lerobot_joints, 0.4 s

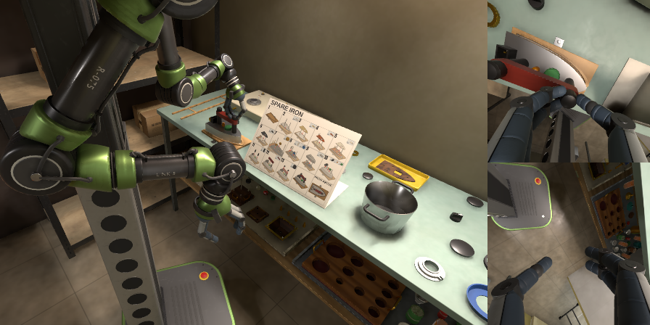R joints -3 -48 130 0 -104 1, 161 -216 152, 31 1 -95, 95 4 31, 49, tips 0 -34 146, 12 32 147, -12 32 147. L joints 47 0 95 40 -97 89, 390 452 145, 0 1 -100, 67 -74 0, 15, tips 0 18 144, 12 -12 146, -12 -16 146. Torso joints 827. Base. Camera 13 -731 775, 28 76 -59, 95 -31 4
{"right_j1.pos": -2.9, "right_j2.pos": -48.2, "right_j3.pos": 130.2, "right_j4.pos": 0.2, "right_j5.pos": -104.1, "right_j6.pos": 0.7, "right_grip.pos": 39, "right_thumb_x.pos": 0.0, "right_thumb_y.pos": -33.9, "right_thumb_z.pos": 145.8, "right_index_x.pos": 11.5, "right_index_y.pos": 32.5, "right_index_z.pos": 146.7, "right_middle_x.pos": -11.5, "right_middle_y.pos": 32.5, "right_middle_z.pos": 146.7, "left_j1.pos": 47.1, "left_j2.pos": 0.2, "left_j3.pos": 95.2, "left_j4.pos": 40.0, "left_j5.pos": -96.9, "left_j6.pos": 89.5, "left_grip.pos": 12, "left_thumb_x.pos": 0.0, "left_thumb_y.pos": 18.5, "left_thumb_z.pos": 144.0, "left_index_x.pos": 11.5, "left_index_y.pos": -12.5, "left_index_z.pos": 145.7, "left_middle_x.pos": -11.5, "left_middle_y.pos": -15.7, "left_middle_z.pos": 146.2, "t1.pos": 827.0, "forward.pos": 0.0, "left.pos": 0.0, "turn_left.pos": 0.0}

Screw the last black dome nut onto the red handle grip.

{"right_j1.pos": -2.8, "right_j2.pos": -48.2, "right_j3.pos": 130.2, "right_j4.pos": 0.1, "right_j5.pos": -104.1, "right_j6.pos": 0.5, "right_grip.pos": 39, "right_thumb_x.pos": 0.0, "right_thumb_y.pos": -34.2, "right_thumb_z.pos": 145.9, "right_index_x.pos": 11.5, "right_index_y.pos": 32.8, "right_index_z.pos": 146.7, "right_middle_x.pos": -11.5, "right_middle_y.pos": 32.8, "right_middle_z.pos": 146.7, "left_j1.pos": 47.2, "left_j2.pos": 0.6, "left_j3.pos": 94.8, "left_j4.pos": 40.2, "left_j5.pos": -98.7, "left_j6.pos": 87.5, "left_grip.pos": 15, "left_thumb_x.pos": 0.0, "left_thumb_y.pos": 20.9, "left_thumb_z.pos": 144.1, "left_index_x.pos": 11.5, "left_index_y.pos": -14.6, "left_index_z.pos": 145.7, "left_middle_x.pos": -11.5, "left_middle_y.pos": -18.3, "left_middle_z.pos": 146.4, "t1.pos": 827.0, "forward.pos": -0.1, "left.pos": 0.1, "turn_left.pos": 0.0}
